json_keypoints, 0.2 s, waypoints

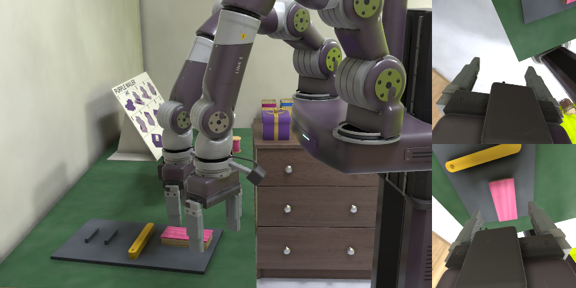R 439 66 91, -2 -1 -100, -29 -96 2, 94. L 374 282 138, 0 0 -100, -71 -71 0, 94. Base. Camera 418 1099 561, -6 -96 -29, -100 7 -2
{"right": {"points": [441.0, 67.7, 211.4, 455.1, 120.4, 90.3, 422.0, 11.4, 92.6]}, "left": {"points": [374.3, 282.5, 258.5, 333.6, 242.0, 138.7, 414.0, 322.8, 138.3]}, "base": [0.0, 0.0, 0.000]}

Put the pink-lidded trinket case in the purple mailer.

{"right": {"points": [440.4, 67.1, 200.0, 455.3, 120.8, 79.4, 421.9, 11.9, 80.6]}, "left": {"points": [374.1, 282.0, 258.7, 333.4, 241.6, 138.9, 413.8, 322.3, 138.5]}}
